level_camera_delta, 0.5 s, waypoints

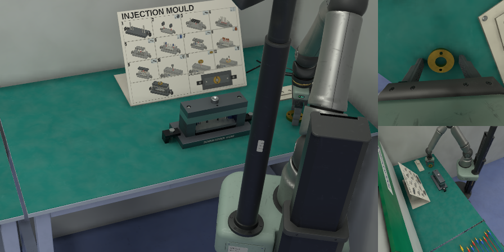R 422 1159 1604, 0 100 0, 12 0 99, 76. Base. Camera 1173, 4 61 79, 100 -7 0

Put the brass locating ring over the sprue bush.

R500500500500500500443
